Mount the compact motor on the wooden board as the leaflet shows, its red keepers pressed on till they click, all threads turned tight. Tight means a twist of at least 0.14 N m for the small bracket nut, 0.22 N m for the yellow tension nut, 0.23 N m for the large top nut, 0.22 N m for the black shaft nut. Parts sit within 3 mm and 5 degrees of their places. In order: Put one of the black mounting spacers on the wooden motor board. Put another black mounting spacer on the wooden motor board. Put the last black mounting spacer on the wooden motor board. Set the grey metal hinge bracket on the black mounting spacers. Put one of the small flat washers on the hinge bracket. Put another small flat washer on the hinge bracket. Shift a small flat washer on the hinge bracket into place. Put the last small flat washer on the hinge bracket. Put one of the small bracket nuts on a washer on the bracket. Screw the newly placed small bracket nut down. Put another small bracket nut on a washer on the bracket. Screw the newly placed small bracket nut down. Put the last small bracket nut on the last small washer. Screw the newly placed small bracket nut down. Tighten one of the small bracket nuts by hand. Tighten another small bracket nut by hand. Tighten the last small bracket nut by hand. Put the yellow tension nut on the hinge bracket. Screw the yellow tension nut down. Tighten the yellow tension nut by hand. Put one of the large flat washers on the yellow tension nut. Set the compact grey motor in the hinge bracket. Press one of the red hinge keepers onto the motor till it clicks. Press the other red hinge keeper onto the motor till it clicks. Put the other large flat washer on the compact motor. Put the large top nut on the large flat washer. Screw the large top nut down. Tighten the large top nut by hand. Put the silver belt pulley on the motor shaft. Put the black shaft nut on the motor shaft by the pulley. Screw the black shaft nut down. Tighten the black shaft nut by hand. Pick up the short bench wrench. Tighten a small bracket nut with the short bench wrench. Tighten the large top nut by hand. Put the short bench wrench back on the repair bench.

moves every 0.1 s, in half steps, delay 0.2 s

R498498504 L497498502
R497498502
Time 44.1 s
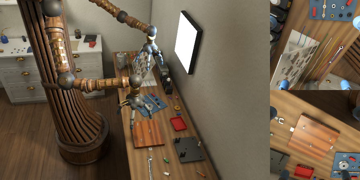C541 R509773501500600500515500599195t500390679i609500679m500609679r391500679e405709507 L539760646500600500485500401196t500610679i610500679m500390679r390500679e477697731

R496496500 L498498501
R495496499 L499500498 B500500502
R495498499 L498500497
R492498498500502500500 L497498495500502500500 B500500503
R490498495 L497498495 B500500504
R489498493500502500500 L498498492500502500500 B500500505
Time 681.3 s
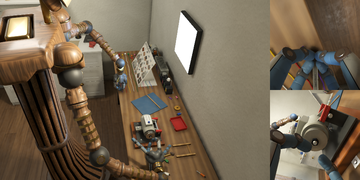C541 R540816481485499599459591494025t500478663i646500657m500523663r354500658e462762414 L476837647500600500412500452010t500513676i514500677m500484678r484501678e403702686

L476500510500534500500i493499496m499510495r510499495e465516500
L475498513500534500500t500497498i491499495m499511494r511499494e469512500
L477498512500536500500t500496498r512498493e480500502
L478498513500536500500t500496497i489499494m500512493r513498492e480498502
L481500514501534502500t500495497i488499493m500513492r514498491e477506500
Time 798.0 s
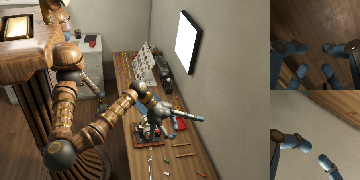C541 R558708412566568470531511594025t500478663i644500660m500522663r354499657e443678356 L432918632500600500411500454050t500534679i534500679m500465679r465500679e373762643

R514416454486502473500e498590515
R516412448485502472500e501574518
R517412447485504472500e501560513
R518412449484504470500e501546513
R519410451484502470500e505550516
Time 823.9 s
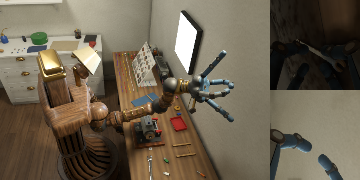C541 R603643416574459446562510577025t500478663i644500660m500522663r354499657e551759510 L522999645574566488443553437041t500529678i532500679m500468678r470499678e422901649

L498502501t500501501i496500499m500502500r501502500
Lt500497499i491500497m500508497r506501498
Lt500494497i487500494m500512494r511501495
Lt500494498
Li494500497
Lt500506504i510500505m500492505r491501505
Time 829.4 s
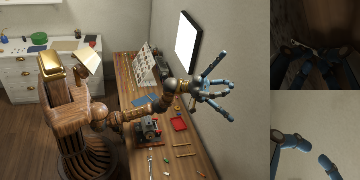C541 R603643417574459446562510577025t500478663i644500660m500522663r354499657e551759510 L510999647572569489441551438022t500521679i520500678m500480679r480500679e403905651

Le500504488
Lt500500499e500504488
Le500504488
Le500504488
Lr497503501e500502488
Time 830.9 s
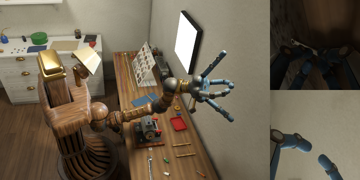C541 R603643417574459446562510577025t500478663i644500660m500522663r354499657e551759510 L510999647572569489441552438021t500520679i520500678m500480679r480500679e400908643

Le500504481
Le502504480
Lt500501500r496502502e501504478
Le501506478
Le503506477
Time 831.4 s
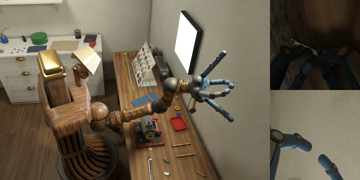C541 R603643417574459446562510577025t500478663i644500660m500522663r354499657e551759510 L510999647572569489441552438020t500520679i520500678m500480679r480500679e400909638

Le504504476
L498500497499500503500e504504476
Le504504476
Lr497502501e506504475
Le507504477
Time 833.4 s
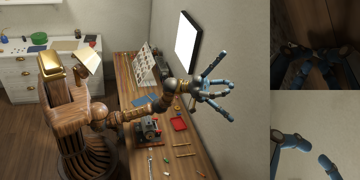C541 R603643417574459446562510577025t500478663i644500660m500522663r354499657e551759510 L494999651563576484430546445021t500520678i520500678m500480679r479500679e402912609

L452504513502506511500
L453504515503506510500t500503501r500503500
L451502516503506510500
L453502515503506512500t500504501
L453504515503504512500e505498490
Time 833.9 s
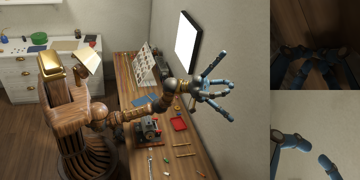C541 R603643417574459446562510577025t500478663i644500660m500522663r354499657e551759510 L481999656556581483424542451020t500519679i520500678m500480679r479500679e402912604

L454504516502504511500
L454502516503504510500t500504502r501502499
L454502516505504511500
L454502516503502512500
L452504517502502511500
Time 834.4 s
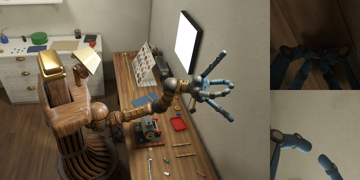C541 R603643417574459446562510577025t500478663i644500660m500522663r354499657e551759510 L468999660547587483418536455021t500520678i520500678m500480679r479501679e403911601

L455504518503502510500r500501500
L455502518503502510500r500501500
L454502516505502511500t500504502
L455504515505502511500r500500501
L457504514503500510500t500503502
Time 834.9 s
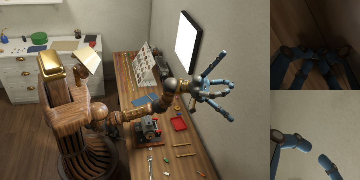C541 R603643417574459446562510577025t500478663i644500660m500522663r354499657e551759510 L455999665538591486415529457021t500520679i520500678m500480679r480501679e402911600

L459502513503500510500e485502502
L461504512502500508500e471504506
L463504513502500508500e467504511
L468504513502502508500r500501500e468504510
L474504511501502506500e474502511
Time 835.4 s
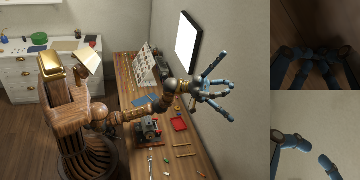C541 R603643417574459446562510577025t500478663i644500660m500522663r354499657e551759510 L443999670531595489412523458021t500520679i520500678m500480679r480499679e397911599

L479502508500500504500e482502509
L485502507500500504500r499502500e485500507
L492502502
L498502501
hold
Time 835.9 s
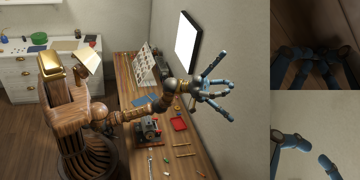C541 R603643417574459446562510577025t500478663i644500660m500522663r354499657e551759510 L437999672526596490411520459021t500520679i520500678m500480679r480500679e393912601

Lr499501500
Lt500504501i501500500m500499500r498501500
L499494498t500510501i506500500m500494500r493501500
L499482498t500506501i501500500m500499500r496501500e491498489
L503474498t500505499i506500500m500495500r494500500e483498487
L505474501501502502500t500503498i507500500m500493500r494499500e477498493
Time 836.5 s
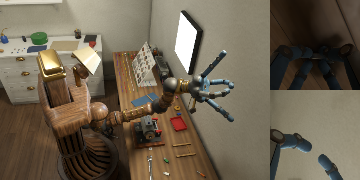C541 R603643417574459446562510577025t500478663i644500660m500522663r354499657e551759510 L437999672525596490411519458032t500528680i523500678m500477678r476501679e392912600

L504482500502504503500t500502499r495499500e474498499
L503490498502504503500i504500501e474500507
L504496500502504503500e474500511
L504496500502506503500e473500514
L503496498503506505500e473500517
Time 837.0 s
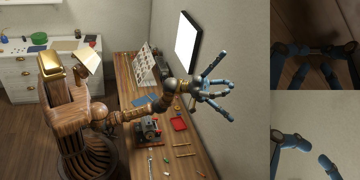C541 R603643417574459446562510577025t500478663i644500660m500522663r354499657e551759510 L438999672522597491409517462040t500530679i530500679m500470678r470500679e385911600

L503496498503506505500e473500517
L503496501502506503500e475500520
L502496499502504503500e473498521
L503496498503504505500e474498523
L504496500503506505500e475498524
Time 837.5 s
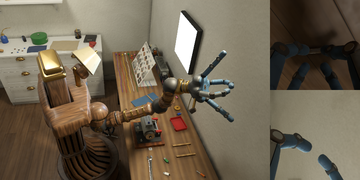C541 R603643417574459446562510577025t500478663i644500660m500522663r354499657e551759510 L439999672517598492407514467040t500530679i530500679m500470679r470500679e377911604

L507494503502506503500e477498528
L504494500502504503500e477498528
L503496498503504505500e477496528
L502496499503506505500e481496530
L505494501502506503500e482496532
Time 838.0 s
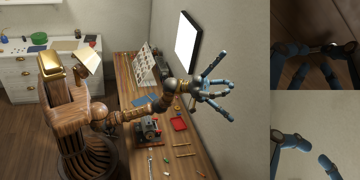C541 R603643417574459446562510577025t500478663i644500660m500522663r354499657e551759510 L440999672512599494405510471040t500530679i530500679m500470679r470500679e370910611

L505494501503506505500e482496536
L505494501504506507500e483496541
L507494500504508507500e485494544
L507494500504508507500e486494546
L507492500504508507500e489492547
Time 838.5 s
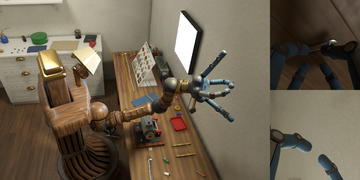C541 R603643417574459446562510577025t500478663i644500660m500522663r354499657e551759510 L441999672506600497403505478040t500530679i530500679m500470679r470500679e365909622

L507492500504508507500e493492546
L505494501503508505500e497492542
L504496500
hold
L500500500500500500500
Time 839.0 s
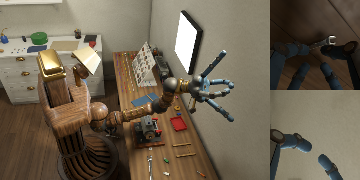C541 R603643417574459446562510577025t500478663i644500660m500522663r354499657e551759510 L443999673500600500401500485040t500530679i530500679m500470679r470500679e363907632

hold
Li501500500r499500501
Lt500511504i517500505m500489504r484500505
Lt500537508i555500507m500463508r449500508
Lt500559504i582500497m500438504r407500491
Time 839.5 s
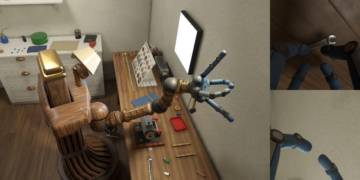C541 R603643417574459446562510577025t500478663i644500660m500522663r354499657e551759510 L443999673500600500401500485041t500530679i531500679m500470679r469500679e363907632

Lt500560496i592500475m500435496r409500477
Lt500544492i563500473m500455492r442500476
Lt500524494r476500486
Li513500490r487500491
Lt500503499r491500493
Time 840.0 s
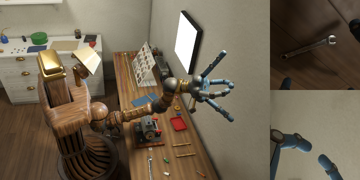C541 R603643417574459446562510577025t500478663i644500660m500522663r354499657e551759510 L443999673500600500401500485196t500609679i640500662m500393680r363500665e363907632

Lt500498500i503500497
Lt500492500m500503500
L500500500500506500500t500487500m500509500
L500500500500512500500t500488500m500512500
L500502500500520500500t500491500m500511500
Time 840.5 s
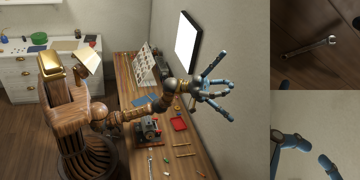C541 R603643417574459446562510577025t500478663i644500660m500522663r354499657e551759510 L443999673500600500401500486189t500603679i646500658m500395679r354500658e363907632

L502504499500526500500t500494500m500511500e500496519
L503504498500532500500t500496500m500511500
L503504498500534500500t500495500m500511500
L503506498500536500500t500493500m500511500
L502506499500536500500t500492500m500512500
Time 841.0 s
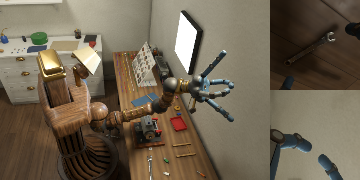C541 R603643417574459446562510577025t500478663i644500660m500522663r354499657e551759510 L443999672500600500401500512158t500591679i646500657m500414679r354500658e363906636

L502504499499536498500t500492500m500512500
L502504499499536498500t500492500m500512500e500492528
L503504498500536500500t500492500m500512500
L503506498500534500500t500492500m500512500
L502506499500534500500t500492500m500512500
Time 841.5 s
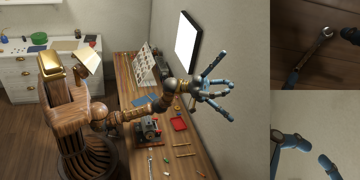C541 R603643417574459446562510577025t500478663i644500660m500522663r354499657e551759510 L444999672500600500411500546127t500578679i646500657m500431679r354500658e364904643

L502504499500536500500t500492500m500512500
L503504498499536498500t500489500m500512500
L503504498499534498500t500488500m500513499e504492530
L504504500500534500500t500488500m500513494
L504504500500536500500t500488500m500512490
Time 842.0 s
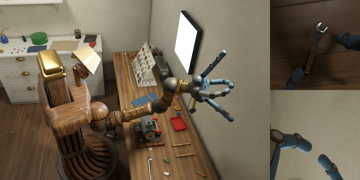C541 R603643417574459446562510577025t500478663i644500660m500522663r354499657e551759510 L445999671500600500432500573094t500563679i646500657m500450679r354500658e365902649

L503506498499536498500t500487500m500511487
L502506499500536500500t500487495m500511489
L502504499500536500500t500487490m500511494
L503504498501536497500t500489487m500511498
L502504499499534498500t500489489m500506500
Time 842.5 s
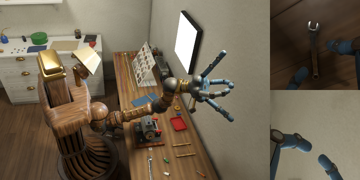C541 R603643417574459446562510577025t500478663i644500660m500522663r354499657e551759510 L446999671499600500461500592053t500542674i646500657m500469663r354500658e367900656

L502504499500534500500t500490494m500505500e514488531
L503504498500536500500t500492497
L503506498500536500500t500495499
L503506498500536500500t500496500
L503504498500534500500t500496500
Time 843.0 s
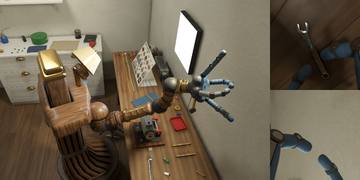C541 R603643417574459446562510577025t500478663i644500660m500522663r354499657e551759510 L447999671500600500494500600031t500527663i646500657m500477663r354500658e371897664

L502502499499532498500t500503499m500502498
L502502499499528498500t500498500m500500499
L502502499500520500500
L502502499500512500500m500499501
L500500500500506500500
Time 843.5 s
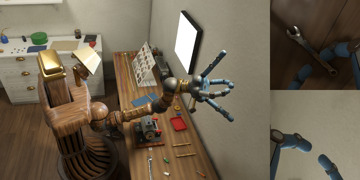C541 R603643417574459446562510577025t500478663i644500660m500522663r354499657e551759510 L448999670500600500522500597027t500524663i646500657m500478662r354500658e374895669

hold
hold
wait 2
L500514500
L500528500
L501530497500502500500
